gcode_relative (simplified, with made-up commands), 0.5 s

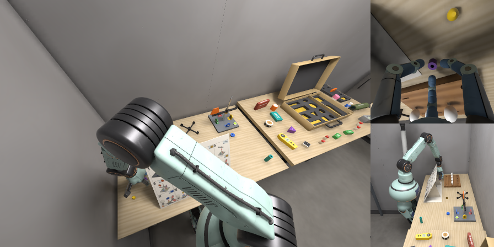R 290 361 35, 1 -12 -99, 81 58 -6, 38, tips 0 -27 147, 23 14 146, -23 13 147. Base. Camera 43 189 771, 60 -17 -78, -27 -96 0

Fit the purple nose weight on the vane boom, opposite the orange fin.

G91 G1 X0.2 Y-1.8 Z-14.2 A-0.1 B0.1 C0.0 S37.6
